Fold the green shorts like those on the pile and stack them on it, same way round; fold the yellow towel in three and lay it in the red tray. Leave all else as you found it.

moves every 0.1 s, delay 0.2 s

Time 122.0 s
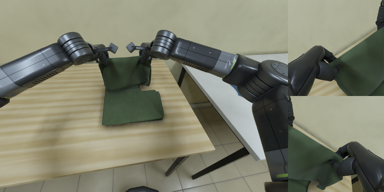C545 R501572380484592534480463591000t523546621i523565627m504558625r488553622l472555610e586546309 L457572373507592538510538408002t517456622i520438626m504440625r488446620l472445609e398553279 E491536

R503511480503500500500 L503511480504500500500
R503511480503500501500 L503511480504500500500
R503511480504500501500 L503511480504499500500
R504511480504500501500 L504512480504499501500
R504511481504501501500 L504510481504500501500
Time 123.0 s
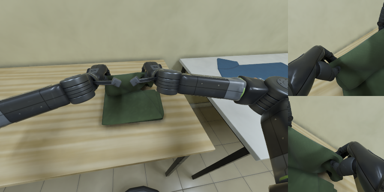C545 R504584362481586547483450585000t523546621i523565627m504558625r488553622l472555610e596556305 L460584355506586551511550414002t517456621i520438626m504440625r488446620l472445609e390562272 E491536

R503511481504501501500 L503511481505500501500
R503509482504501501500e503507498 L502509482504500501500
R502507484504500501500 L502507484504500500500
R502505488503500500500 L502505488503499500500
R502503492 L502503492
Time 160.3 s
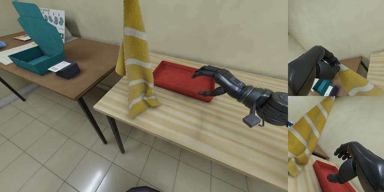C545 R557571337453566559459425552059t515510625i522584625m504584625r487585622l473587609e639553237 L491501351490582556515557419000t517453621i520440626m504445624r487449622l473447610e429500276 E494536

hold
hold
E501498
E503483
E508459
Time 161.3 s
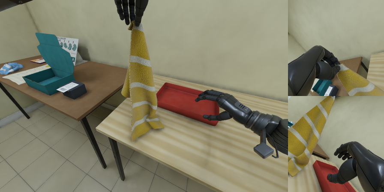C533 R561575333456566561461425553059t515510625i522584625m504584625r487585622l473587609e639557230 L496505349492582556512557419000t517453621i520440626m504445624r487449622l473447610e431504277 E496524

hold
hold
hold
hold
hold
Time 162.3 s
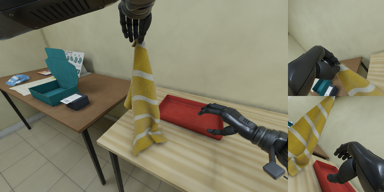C530 R562577332457566561462425554059t515510625i522584625m504584625r487585622l473587609e639558228 L497506349493582556511557418000t517453621i520440626m504445624r487449622l473447610e431505278 E497520

hold
hold
hold
hold
hold
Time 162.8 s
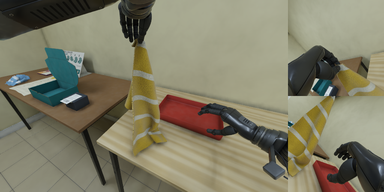C530 R562577332457566561462425554059t515510625i522584625m504584625r487585622l473587609e639558228 L497506349493582556511557418000t517453621i520440626m504445624r487449622l473447610e431505278 E497520

hold
hold
hold
hold
hold
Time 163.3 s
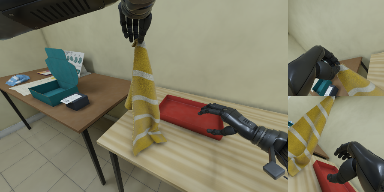C530 R562577332457566561462425554059t515510625i522584625m504584625r487585622l473587609e639558228 L497506349493582556511557418000t517453621i520440626m504445624r487449622l473447610e431505278 E497520

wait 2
L498496496500502500500
L497492493501504500500
L494485488503507500500
L491479483504510499500
L489474479504513499500e474497488
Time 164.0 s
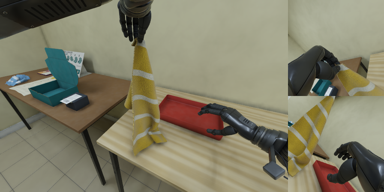C530 R562577332457566561462425554059t515510625i522584625m504584625r487585622l473587609e639558228 L497505348494582557508557419000t517453621i520440626m504445624r487449622l473447610e428505277 E497520

L488472477505514499500
L489473477506515499500
L490476479506516499500
L492481483505516500500i499528487m501510495
L493485486504516500500
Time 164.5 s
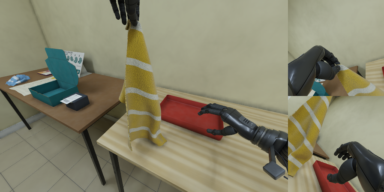C530 R562577332457566561462425554059t515510625i522584625m504584625r487585622l473587609e639558228 L493492338509576564491564424000t517453621i520440626m504446624r487449622l473447610e415506272 E497520

L494490488503516499500
L495492490502516498500
L496493490501517498500
L496494491500517499500e485513500
L495494491500517499500
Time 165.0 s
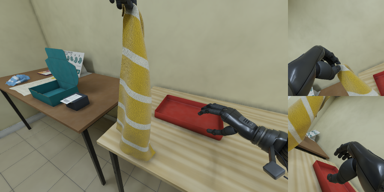C530 R563577332456566561462425554059t515510625i522584625m504584625r487585622l473587609e639558228 L492487332526573564473569433000t518453621i522440626m504446624r487449622l473447610e406511271 E497520

L495494491501516498500
L496494491501516498500
L496494492501516498500
L496495493501517499500
L496496493501517499500
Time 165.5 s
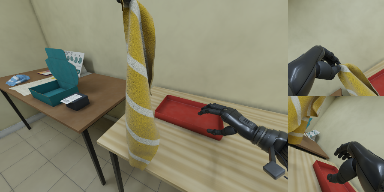C530 R563577332457566561462425554059t515510625i522584625m504584625r487585622l473587609e639558228 L491484328544571554456570443000t518453621i522440626m504446624r487449622l473447610e401518272 E497520

L496495494501517498500
L497495494500517498500
L497496494500516499500
L497497494501516499500
L497497495501517499500
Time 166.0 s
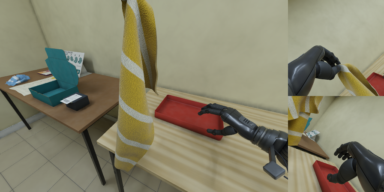C530 R563577332457566561462425554059t515510625i522584625m504584625r487585622l473587609e639558228 L490482325560569540444572459000t519453621i522440626m504447624r487449622l473447610e400525277 E497520

L498497496501517499500t503468479e510509511
L498497496500517499500
L498497496500516499500
L498497497501516499500
L498497497501517498500
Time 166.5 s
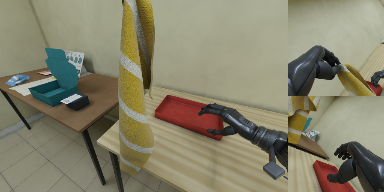C530 R563577332457566561462425554059t515510625i522584625m504584625r487585622l473587609e639558228 L490481322570568522436573478000t519453621i522440626m504447624r487449622l473447610e405530283 E497520

L498498498501517498500
L498499499500516499500
L499499499501515499500
L499498499501513499500
L499499499500509500500
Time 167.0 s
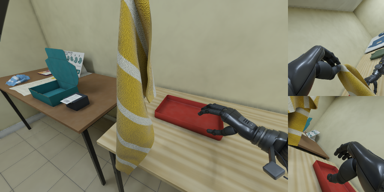C530 R563577332457566561462425554059t515510625i522584625m504584625r487585622l473587609e639558228 L490481321575566502434575497000t519453621i522440626m504447623r487449622l473447610e414532289 E497520

L498499498500506500500
L498499498
hold
hold
hold
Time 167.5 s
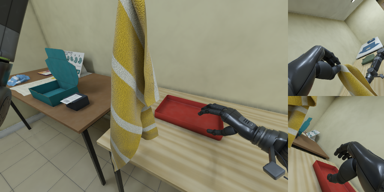C530 R563577332457566561462425554059t515510625i522584625m504584625r487585622l473587609e639558228 L490481320575566492435575508000t519453621i522440626m504447623r487449622l473447610e420531291 E497520

hold
L499498498
hold
hold
hold
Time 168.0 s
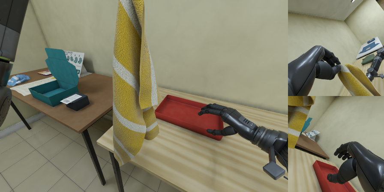C530 R563577332457566561462425554059t515510625i522584625m504584625r487585622l473587609e639558228 L490481320575566492435575507000t519453621i522440626m504447623r487449622l473447610e420531291 E497520

hold
hold
hold
hold
hold
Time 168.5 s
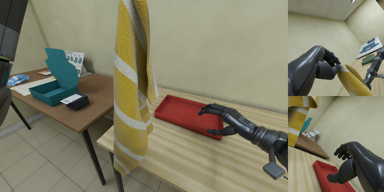C530 R563577332457566561462425554059t515510625i522584625m504584625r487585622l473587609e639558228 L490480320575566492435575507000t519453621i522440626m504447623r487449622l473447610e420531291 E497520

hold
hold
hold
hold
hold
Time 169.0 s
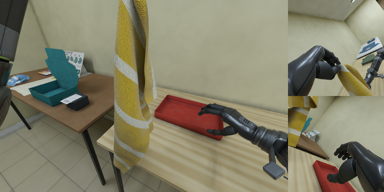C530 R563577332457566561462425554059t515510625i522584625m504584625r487585622l473587609e639558228 L490480320575566492435575507000t519453621i522440626m504447623r487449622l473447610e420531291 E497520

hold
hold
hold
hold
hold
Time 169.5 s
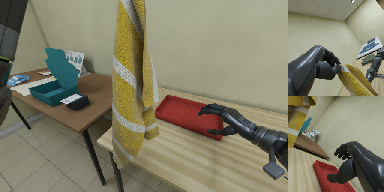C530 R563577332457566561462425554059t515510625i522584625m504584625r487585622l473587609e639558228 L490480320575566492435575507000t519453621i522440626m504447623r487449622l473447610e420531291 E497520

hold
hold
hold
hold
hold
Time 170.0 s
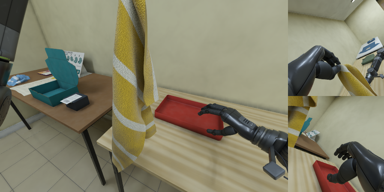C530 R563577332457566561462425554059t515510625i522584625m504584625r487585622l473587609e639558228 L490480320575566492435575507000t519453621i522440626m504447623r487449622l473447610e420531291 E497520

hold
hold
hold
hold
hold
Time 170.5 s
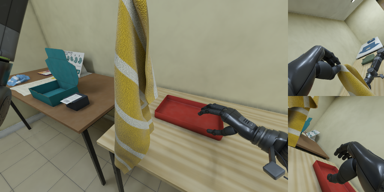C530 R563577332457566561462425554059t515510625i522584625m504584625r487585622l473587609e639558228 L490480320575566492435575507000t519453621i522440626m504447623r487449622l473447610e420531291 E497520

hold
hold
hold
hold
hold
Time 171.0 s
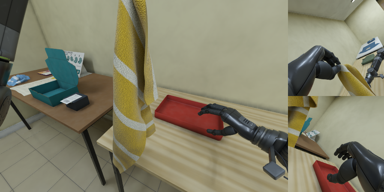C530 R563577332457566561462425554059t515510625i522584625m504584625r487585622l473587609e639558228 L490480320575566492435575507000t519453621i522440626m504447623r487449622l473447610e420531291 E497520

hold
hold
hold
hold
hold
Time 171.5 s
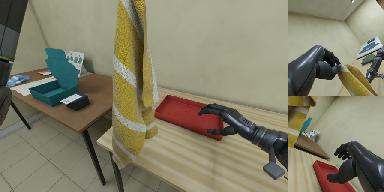C530 R563577332457566561462425554059t515510625i522584625m504584625r487585622l473587609e639558228 L490480320575566492435575507000t519453621i522440626m504447623r487449622l473447610e420531291 E497520

hold
hold
hold
hold
hold
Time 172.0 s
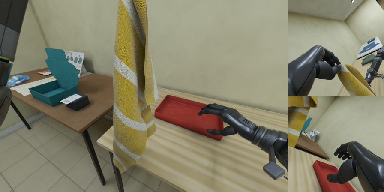C530 R563577332457566561462425554059t515510625i522584625m504584625r487585622l473587609e639558228 L490480320575566492435575507000t519453621i522440626m504447623r487449622l473447610e420531291 E497520

hold
hold
hold
hold
hold
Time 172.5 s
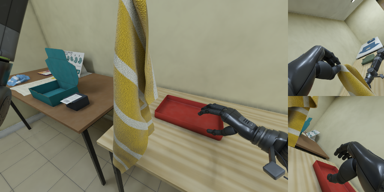C530 R563577332457566561462425554059t515510625i522584625m504584625r487585622l473587609e639558228 L490480320575566492435575507000t519453621i522440626m504448623r487449622l473447610e420531291 E497520

hold
hold
hold
hold
hold
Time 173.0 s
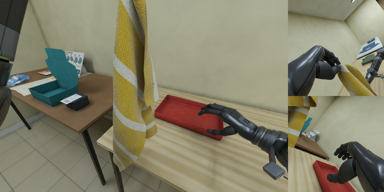C530 R563577332457566561462425554059t515510625i522584625m504584625r487585622l473587609e639558228 L490480320575566492435575507000t519453621i522440626m504448623r487449622l473447610e420531291 E497520

hold
hold
hold
hold
hold
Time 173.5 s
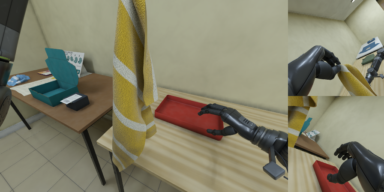C530 R563577332457566561462425554059t515510625i522584625m504584625r487585622l473587609e639558228 L490480320575566492435575507000t519453621i522440626m504448623r487449622l473447610e420531291 E497520

hold
hold
hold
hold
R497497501500500501500 L499499499500499500500
R495496503499501503500 L499499500
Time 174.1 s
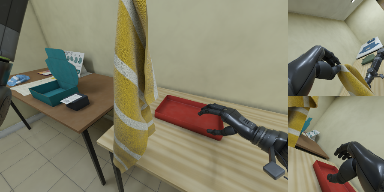C530 R563577332457566561462425554059t515510625i522584625m504584625r487585622l473587609e639558228 L490480320575566492435575507000t519453621i522440626m504448623r487449622l473447610e420531291 E497520

R491493506498503506500 L499499503500497500500
R488491509497504509500t500499500 L499499505500495499500
R484488511496505512500 L499499506500493499500
R482487511495505513500 L500499507500493499500
R481486510495506513500 L500498508500493499500
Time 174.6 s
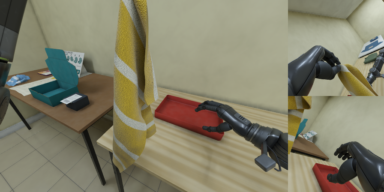C530 R559574336453564561471424558059t515510625i522584625m504584625r487585622l473587609e639560232 L490481322575566496435576504000t519453621i522440626m504448623r487449622l473447610e419531290 E497520

R482486510495506513500t500500499 L500499508501493499500e493499497
R483486508495506514500t501504500i499497500m500498500 L500499508500492499500
R483485507495506514500t500500499i499500500m500499500 L500499508500492499500
R483485506495506514500 L500499508500492499500
R484485505496506513500t500499500i500501500r500499500l500499500 L500499508501492499500
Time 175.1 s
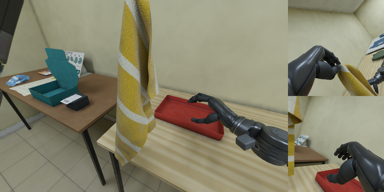C530 R549567341443556560498426568056t515511625i521583625m504583625r487585622l473587609e637563245 L491481328576565506436576495000t519453621i522440626m504447623r487449622l473447610e416531289 E497520

R484485503496506514500 L500499508500493499500
R484485501495506514500i500499500 L501499508500493499500
R484485500495506513500 L501498508500493499500
R484484499495506513500t500501500 L501498507501493500500
R485484498495506513500 L500499508501493500500
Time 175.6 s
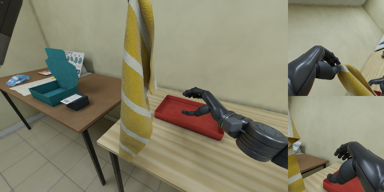C530 R542561343438548562520434572058t515510624i521583625m504583625r487584622l473586609e634565254 L492481333576564515438577487000t519453621i522440626m504447623r487449622l473447610e414532289 E497520

R486484497495506514500r500499500l500499500 L500499508500493499500
R486484495495506514500m500499500 L500499508500493499500
R485484494495506514500m500499500 L500499508500493499500
R486483493495506513500t500501500i500499500 L501499508500493500500
R486483492495506513500i501500500r500499500e483497526 L501499508501493499500
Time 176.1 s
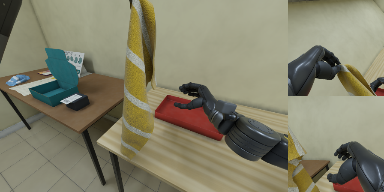C530 R535553342434539564542448574057t515511624i521583625m504583625r487583622l473585609e629567265 L492481338574563524440578480000t519453621i522440626m504447624r487449622l473447610e413531288 E497520

R486482491495506514500t500505500i500498500m500499500e483495526 L501498507501493499500
R487483490496506513500t500501500i500499500 L500499508500493499500
R488483489496506512500 L501498507500494500500
R490486490496505510500 L501499505500495500500
R492489492497503508500 L501499504501496500500
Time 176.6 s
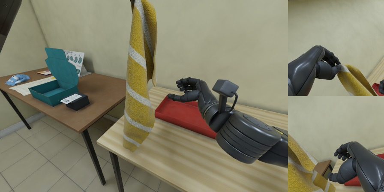C530 R529544338433529568560467573053t515514624i521581625m504581625r487582622l473584609e620566277 L493480343571562533444578474000t519453621i522440626m504447624r487449622l473447610e413530287 E497520

R495493495498502505500 L500499502
R498496497 L500499500500499500500
hold
hold
hold
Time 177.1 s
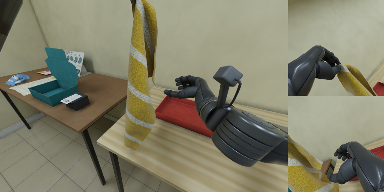C530 R526541336433525570566476571054t515513624i521581625m504581625r487582622l473584609e614564284 L493480345569562536445578471000t519453621i522440626m504447624r487449622l473447610e413530287 E497520

L499498499
hold
hold
hold
hold
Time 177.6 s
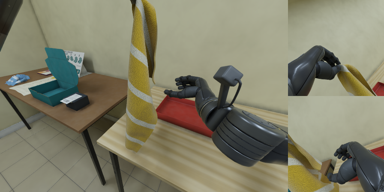C530 R526541336433525570566476571054t515513624i521581625m504581625r487582622l473584609e614564284 L493480345569562536445578471000t519453621i522440626m504447624r487449622l473447610e413529287 E497520

L500499498
R500499498
hold
hold
hold
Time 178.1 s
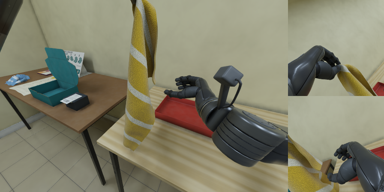C530 R526541335433525570566476571054t515513624i521581625m504581625r487582622l473584609e614564284 L494480345569562536445578471000t519453621i522440626m504447624r487449622l473447610e413529287 E497520

hold
hold
hold
hold
hold
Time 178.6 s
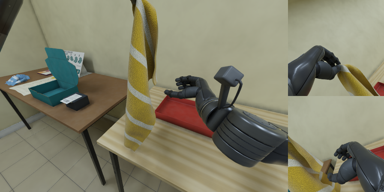C530 R526541335433525570566476571054t515513624i521581625m504581625r487582622l473584609e614564284 L494480345569562536445578471000t519453621i522440626m504447624r487449622l473447610e413530287 E497520

hold
hold
hold
hold
hold
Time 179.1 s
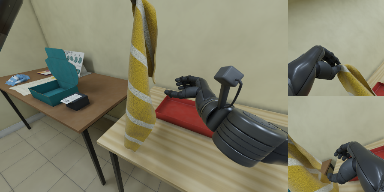C530 R526541335433525570566476571054t515513624i521581625m504581625r487582622l473584609e614564284 L493480345569562536445578471000t519453621i522440626m504447624r487449622l473447610e413530287 E497520

hold
hold
hold
hold
hold
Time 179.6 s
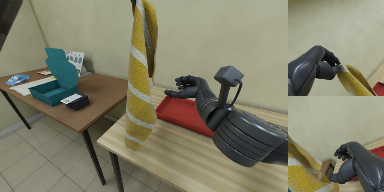C530 R526541335433525570566476571054t515513624i521581625m504581625r487582622l473584609e614564284 L493480345569562536445578471000t519453621i522440626m504447624r487449622l473447610e413530287 E497520

hold
hold
hold
hold
hold
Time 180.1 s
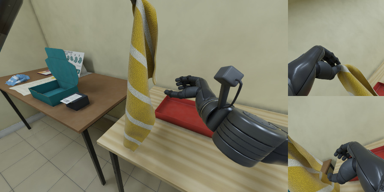C530 R526541335433525570566476571054t515513624i521581625m504581625r487582622l473584609e614564284 L493480345569562536445578471000t519453621i522440626m504447624r487449622l473447610e413530287 E497520

hold
hold
hold
hold
hold
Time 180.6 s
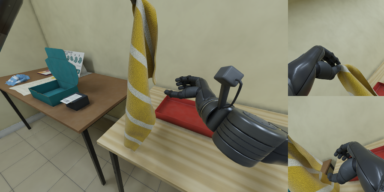C530 R526541335433525570566476571054t515513624i521581625m504581625r487582622l473584609e614564284 L494480345569562536445578471000t519453621i522440626m504447624r487449622l473447610e413530287 E497520

hold
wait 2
R497498500
R494497501500501500500l500499500
R490495503500502500500
R486494506501503500500t500501500i500499500r500499500
